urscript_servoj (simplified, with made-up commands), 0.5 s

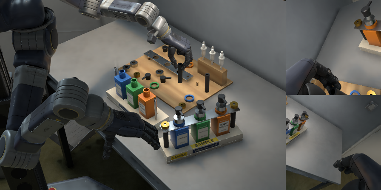R joints 107 57 -40 99 81 -108 -35, 271 -522 384, 0 0 -100, 98 20 0, 96, tips 15 -12 123, 21 106 124, 4 106 125, -13 107 122, -28 104 102. L joints 29 48 -77 87 26 -67 34, 543 44 185, 0 1 -100, -94 33 0, 9, tips 15 -34 124, 24 -58 126, 6 -58 125, -9 -40 58, -21 -40 53. Torso joints 703. Base. Camera 212 -1287 1160, 10 77 -63, 98 -19 -7
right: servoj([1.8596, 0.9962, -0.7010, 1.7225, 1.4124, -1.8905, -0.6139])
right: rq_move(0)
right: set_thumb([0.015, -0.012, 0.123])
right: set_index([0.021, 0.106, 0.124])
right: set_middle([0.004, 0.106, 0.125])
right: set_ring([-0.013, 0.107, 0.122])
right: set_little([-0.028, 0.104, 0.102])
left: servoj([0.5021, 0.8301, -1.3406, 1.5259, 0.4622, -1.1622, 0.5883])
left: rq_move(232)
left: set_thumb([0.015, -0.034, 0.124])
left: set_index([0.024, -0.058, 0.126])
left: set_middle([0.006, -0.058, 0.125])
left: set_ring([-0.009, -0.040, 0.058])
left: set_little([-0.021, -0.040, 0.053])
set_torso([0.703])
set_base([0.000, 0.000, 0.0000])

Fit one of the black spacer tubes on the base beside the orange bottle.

left: servoj([0.2083, 0.8182, -1.2963, 1.7279, 0.2512, -1.5934, 1.0545])
left: rq_move(255)
left: set_thumb([0.016, -0.046, 0.120])
left: set_index([0.023, -0.051, 0.124])
left: set_middle([0.006, -0.054, 0.123])
left: set_ring([-0.010, -0.043, 0.056])
left: set_little([-0.021, -0.042, 0.051])
set_base([0.000, 0.000, 0.0001])
